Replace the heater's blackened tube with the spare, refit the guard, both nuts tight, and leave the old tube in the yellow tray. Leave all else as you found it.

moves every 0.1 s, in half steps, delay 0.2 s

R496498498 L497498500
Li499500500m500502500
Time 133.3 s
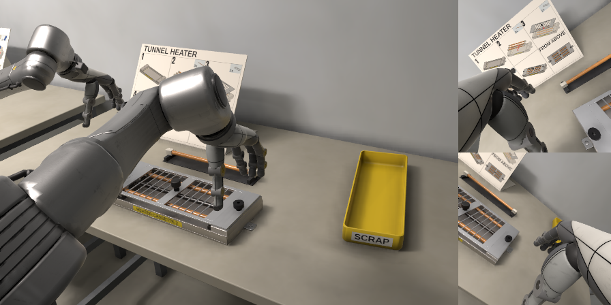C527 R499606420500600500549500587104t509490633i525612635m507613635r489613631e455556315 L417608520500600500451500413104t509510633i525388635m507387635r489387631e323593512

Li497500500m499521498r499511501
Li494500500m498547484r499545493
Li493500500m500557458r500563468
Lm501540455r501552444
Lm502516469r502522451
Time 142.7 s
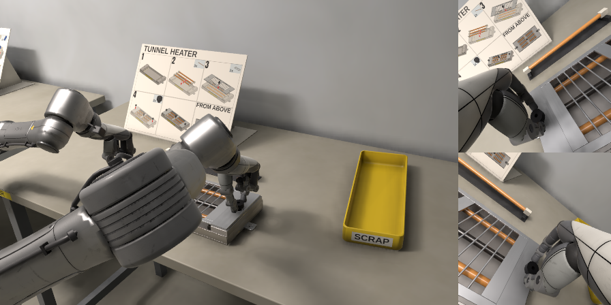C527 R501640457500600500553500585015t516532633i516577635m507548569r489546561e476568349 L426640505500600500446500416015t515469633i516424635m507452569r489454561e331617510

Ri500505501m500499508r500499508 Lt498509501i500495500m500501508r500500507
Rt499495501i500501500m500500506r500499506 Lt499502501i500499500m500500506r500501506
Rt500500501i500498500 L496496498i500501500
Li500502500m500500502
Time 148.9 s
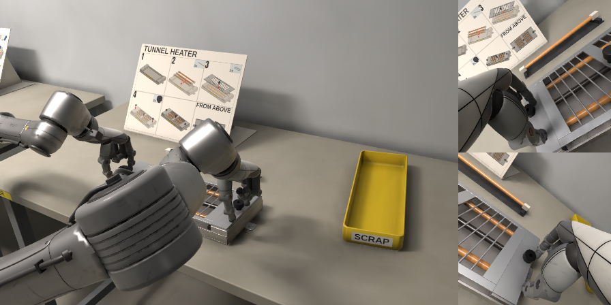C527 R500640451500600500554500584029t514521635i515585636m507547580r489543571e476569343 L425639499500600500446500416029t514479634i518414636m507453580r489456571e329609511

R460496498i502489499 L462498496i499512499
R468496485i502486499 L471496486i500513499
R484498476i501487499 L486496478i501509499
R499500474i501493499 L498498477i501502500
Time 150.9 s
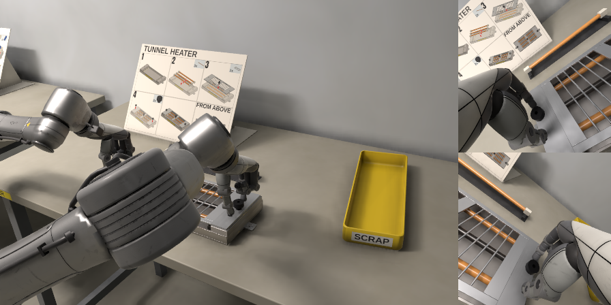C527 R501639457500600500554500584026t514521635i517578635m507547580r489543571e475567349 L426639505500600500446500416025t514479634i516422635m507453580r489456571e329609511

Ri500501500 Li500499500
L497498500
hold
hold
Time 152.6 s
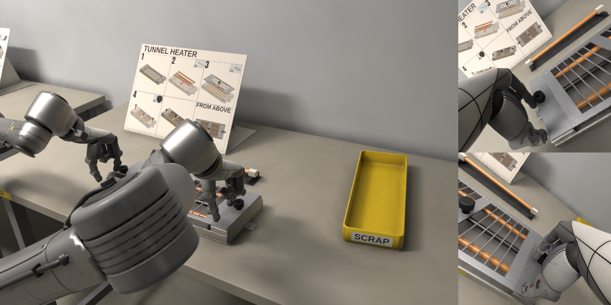C527 R493639449500600501554499584024t514521635i517575635m507547580r489543571e476571339 L418639497500600500446500416023t514479634i517426635m507453580r489456571e325609513

R530498489i499503500 L530500489i499495501
R533498498i499506501 L533500498i499493501
R529500506i498509501 L529500506i499491501
R516498515i499509501 L516498515i499491501
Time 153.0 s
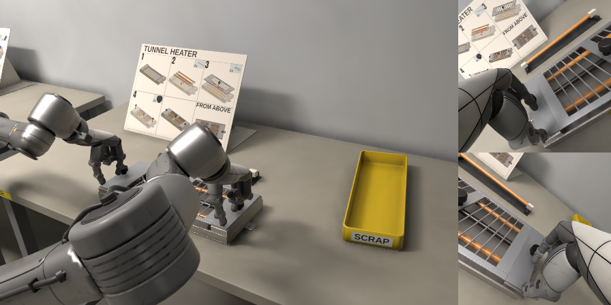C527 R498639447500600500554500584022t514521635i517572634m507547580r489543571e476572338 L423639495500600500446500416022t514479634i517427635m507453580r489456571e331608511

R502496520 L502498520
R488494519500500500500 L489498521i499500500
R479496519 L479498519i500502500
R469496517i501498501 L469498517
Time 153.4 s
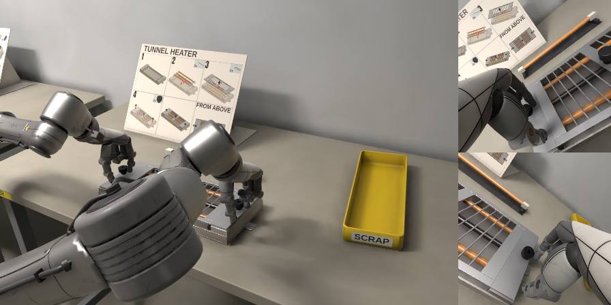C527 R501639451500600500554500584027t514521635i515582635m507547580r489543571e476570342 L426639498500600500446500416027t514479634i516417636m507453580r489456571e331608511

R461496513 L461498513i499505499
R459496505i503493500 L460498503i499509499
R465496491i503489499 L465496491i500511499
R477498480i502488499 L480496480i501511499
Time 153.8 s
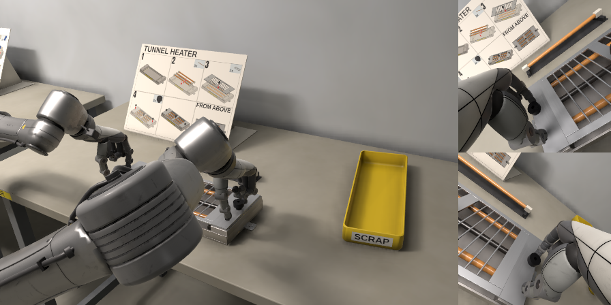C527 R497639454500600500554500584031t514521635i515589636m507547580r489543571e475568344 L421640501500600500446500416030t514479634i516412636m507453580r489456571e325609513

R491498475i500491499 L491496475i501507499
R504500478 L504500478
R512498481i499501500 L514500480i501501500
R522500483i499505501 L524500482i501499501
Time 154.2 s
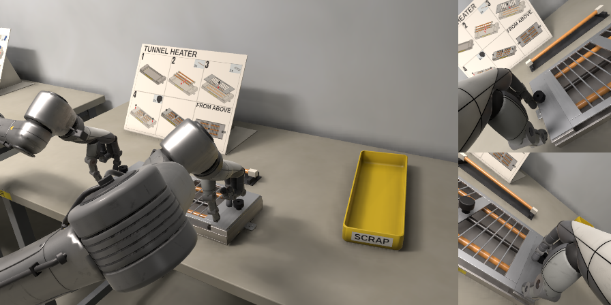C527 R493639449500600500554500584023t514521635i517574635m507547580r489543571e475570340 L418639497500600500447500416023t514479634i516425634m507453580r489456571e325609513

R532500488i499507501 L531500486i501496501
R536500495i498509501 L534502496i500494501
R529502506i498512501 L531502507i500492501e522496491
R517500517i498512501e504490526 L516500515i499493501e507494496
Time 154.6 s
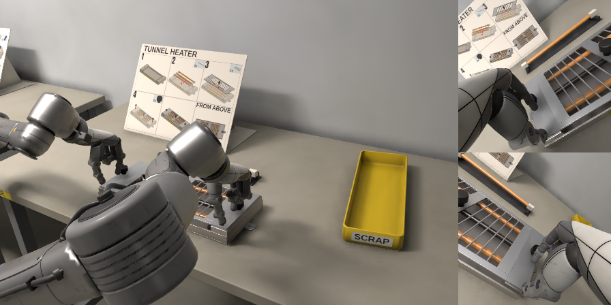C527 R498639447500600500554500584022t514521635i518572635m507547580r489543571e476572338 L423639495500600500446500416023t514479634i517426635m507453580r489456571e331609510

R503496521i499504500 L500496518
R489496518i500498500 L488498519i499500500
R479494519i501496500 L480494520
R471496515 L469496519
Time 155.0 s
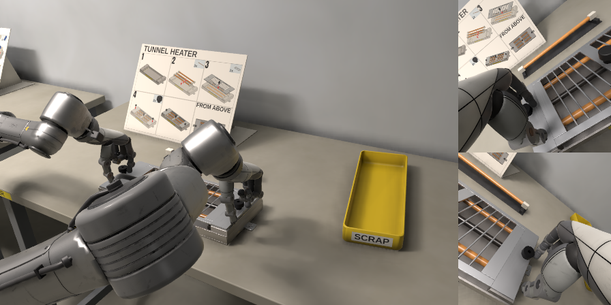C527 R502639450499600500554500584028t514521635i515584636m507547580r489543571e476570342 L426640498500600500446499416026t514479634i517420636m507453580r489456571e331608511

R462496512i502495500 L461496513
R460496503i502492499 L460498503i499507499
R464496492i502488499 L465496491i500511499
R477498480i501487499 L478496482i501511499
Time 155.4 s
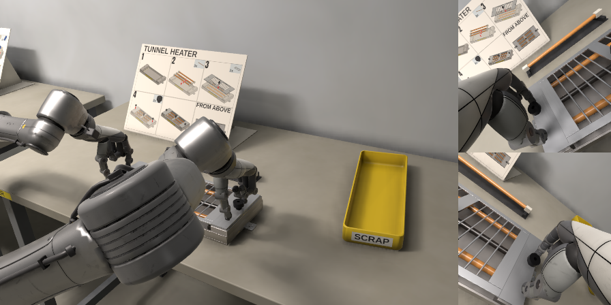C527 R497639454500600500554500584031t514521635i515589636m507547580r489543571e476568344 L422639501500600500446500416030t514479634i516412636m507453580r489456571e325609513

R491500475i501489499 L491496475
R504500478 L504500475
R514500480i499503500 L514500480
R522498483 L524500484i501500500
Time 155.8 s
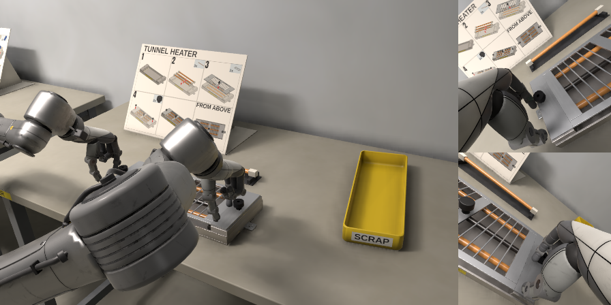C527 R493639450500600500554500584023t514521635i517574635m507547580r489543571e476570340 L418639497500600500447500415024t514479634i516424635m507453580r489456571e325609513

R532500488i498507501 L532500488i501497501
R534500496i498509501 L534500496i500494501
R529500506i498511501 L529502506i500492501
R517500517i499512501 L516500515i499492501
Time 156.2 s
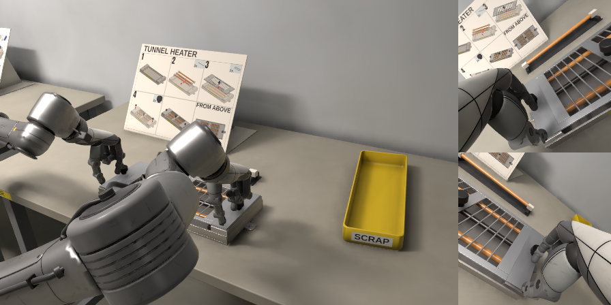C527 R498639447500600500554500584022t514521635i517573634m507547580r489543571e476571338 L423639495500600500446500416023t514479634i517426635m507453580r489456571e331609511

R503496521i500504501 L503498519
R488494519i500498500 L489496521i500499500
R479494519 L479496519i500501500
R471496515i501496500 L469498517e472500511
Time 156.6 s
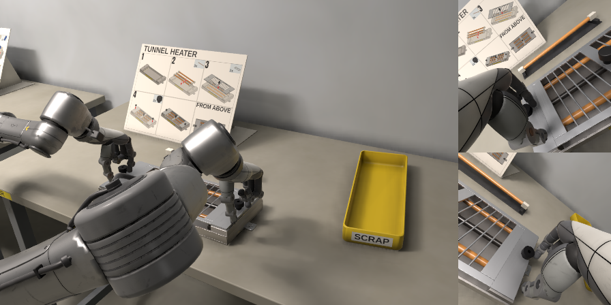C527 R501639450499600500554500584028t514521635i516584636m507547580r489543571e476569342 L427639498500600500446500416026t514479634i517418636m507453580r489456571e331609511

R462496512i502495500e501498513 L462498512i498504500e468498512
R465496515i503492500 L460498503i498508499
R482498522i503488499 L465498491i499511499
R509496519i502489499 L478496482i501511499
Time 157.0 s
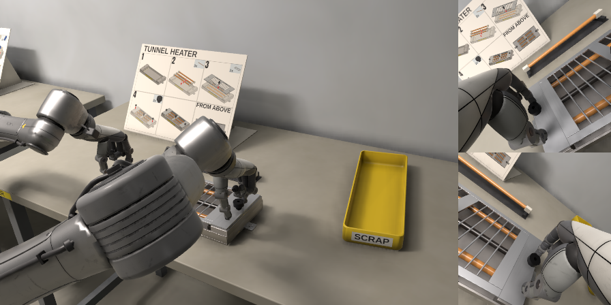C527 R496639454500600500554500584030t514521635i516586636m507547580r489543571e476568345 L420639502500600500446500416029t514479634i515413636m507453580r489456571e325609513

R532498506i500498500 L491498478i501507499
R536500498i499503500 L504500478i501504499
R521498500 L514498477i501502500
R505498503 L524498479i501499500
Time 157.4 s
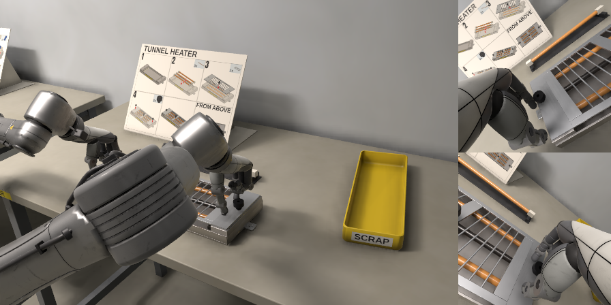C527 R499639456500600500554500584025t514521635i517577635m507547580r489543571e475567348 L418639498500600500447500416024t514479634i515423635m507453580r489456571e325609513

L531500486i501496501
L531502496i500493501
L528502504i500491502
L518500514i499492501
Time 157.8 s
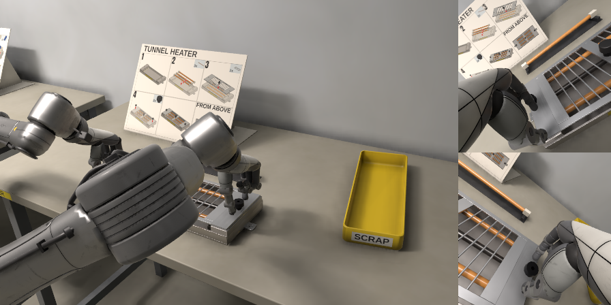C527 R501639457500600500554500584026t514521635i516580635m507547580r489543571e475567349 L423639495500600500446500416022t514479634i517427634m507453580r489456571e331608511

R496496501 L503498519
L494496529i500499500
L492496542i500501500
L494498538i499501500
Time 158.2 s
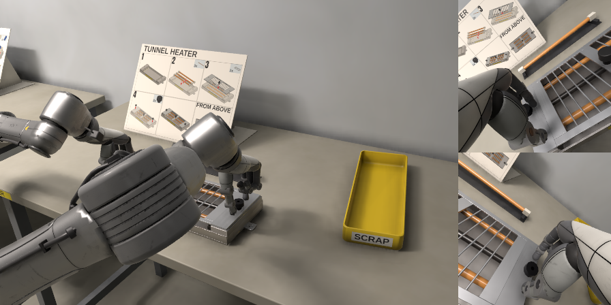C527 R501639457500600500554500584026t514521635i516580635m507547580r489543571e475567349 L426639498500600500446500416026t514479634i517419635m507453580r489456571e331608510

L493498519
L498498504
L501498504
L501498504
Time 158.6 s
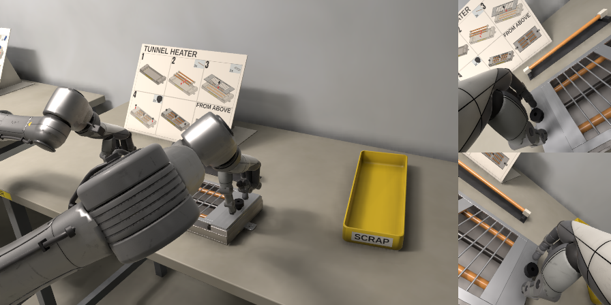C527 R501639457500600500554500584026t514521635i516580635m507547580r489543571e475567349 L426639504500600500446500416026t514479634i516420635m507453580r489456571e329609511

L500498503
hold
hold
R497498497 L496498498
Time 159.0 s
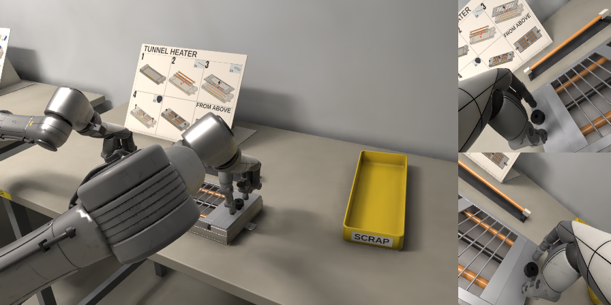C527 R501639457500600500554500584026t514521635i516580635m507547580r489543571e475567349 L426639505500600500446500416026t514479634i516420635m507453580r489456571e329609511

R491498490 L491498490
R486498481 L486498481
R483496478 L483498478e494498502
R483496481 L483498481e494498502
R478498490i500498500 L478500490e490502504
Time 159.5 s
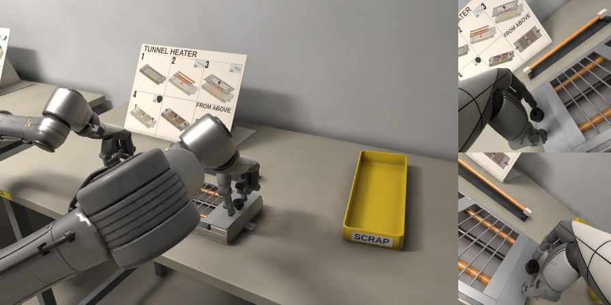C527 R500639454500600500554500584027t514521635i516582635m507547580r489543571e476568345 L424639502500600500446500416027t514479634i516418636m507453580r489456571e328608512

R470498497i500494500 L470500497i500506500e478502509
R465498494i501491500 L466498495i501509499e480502507
R470498487i501488500 L470496487i501512499
R481498479i501486499 L481496479i501512499
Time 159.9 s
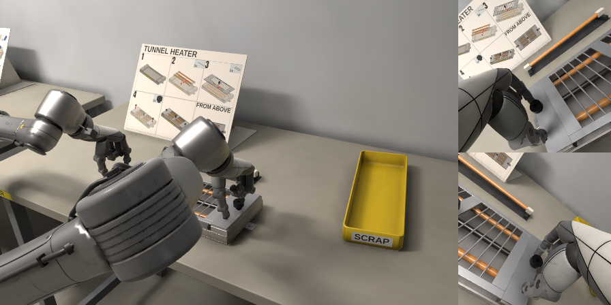C527 R495639453500600500554500584031t514521635i515589636m507547580r489543571e476568344 L420639501500600500446500416029t514479634i515413636m507453580r489456571e325608513

R491500475i500488499 L491498475i501510499
R491500481i500494499 L491498481e496490501
R483500493i500500499 L483500493i500499500e483480505
R485496516i500504500 L485498519i500495501e480476505
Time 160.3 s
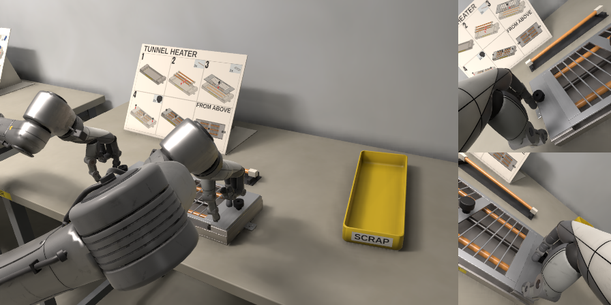C527 R493639449500600500554500584024t514521635i517575635m507547580r489543571e476570339 L418639497500600500446500416023t514479634i516425635m507453580r489456571e324608513

R498494537i499506501 L498496537e483482505
R517498541 L517498541i500497500
R534500529i500502500 L534502529
R543498510 L543498510
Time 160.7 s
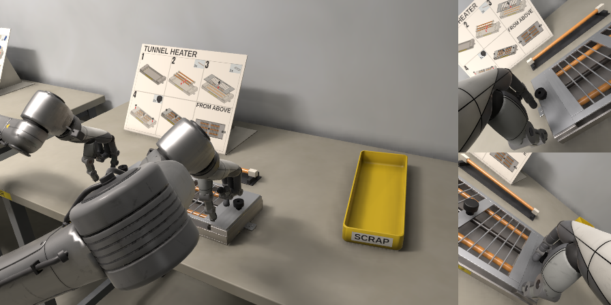C527 R492639454500600500554500584026t514521635i516579635m507547580r489543571e475567346 L416639502500600500446500416025t514479634i517421636m507453580r489456571e321604514

R543498497 L543496497
R529496496 L529496496
R511496503 L511498503
R501496507 L500498506
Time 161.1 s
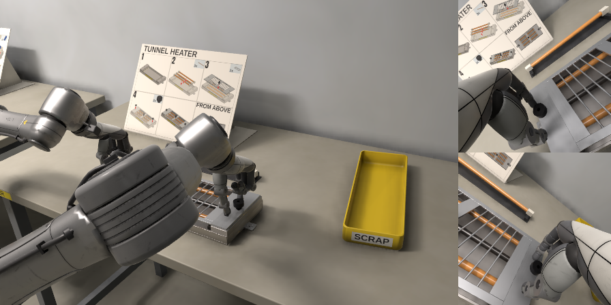C527 R500639456499600500554501584026t514521635i516580635m507547580r489543571e475567348 L425639504499600500446499416025t514479634i517420635m507453580r489456571e328604511

hold
hold
L499498499
hold
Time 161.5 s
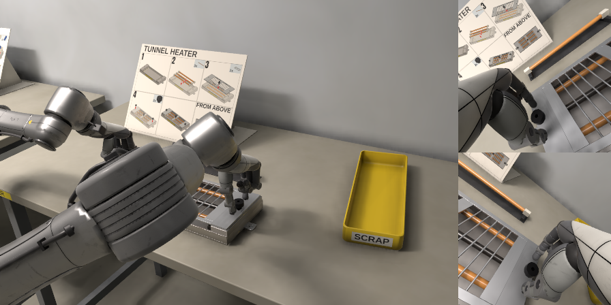C527 R501639457500600500554500584026t514521635i516580635m507547580r489543571e475566349 L426639505500600500446500416025t514479634i516420635m507453580r489456571e328604511

hold
hold
L497498500
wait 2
R496496498500518500500t501503499i500497500 L497498500500522500500t501497500i500502500
R496496498500540500500t500507499i500496500 L497500500500548500500t500494499i500504500
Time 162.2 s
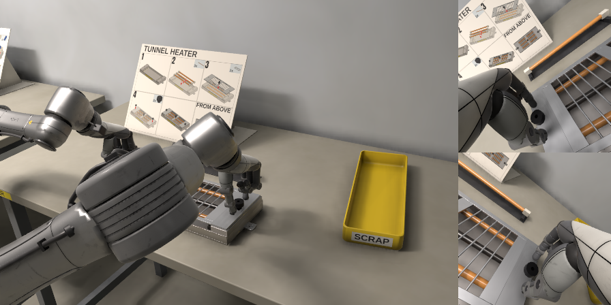C527 R501639457500600500554500584026t514521635i516580635m507547580r489543571e475566349 L426639505500600500446500416025t514479634i517420635m507453580r489456571e328604511

R494496500499564499500t502518496i502485497m500500498r500501498e493484541 L496500501499576499500t502482496i502516497m500500498r500500498
R497498500499580499500t500501500i500499500m499500500r500500501 L496500501499596499500t500499500i500501500m500500501r501500500
R499500501499590499500t499495501r500500501 L497498500499608499500t499505501
R499498501499592499500t498492502i498507502 L497498500499612499500t498508502i498492502r500500501
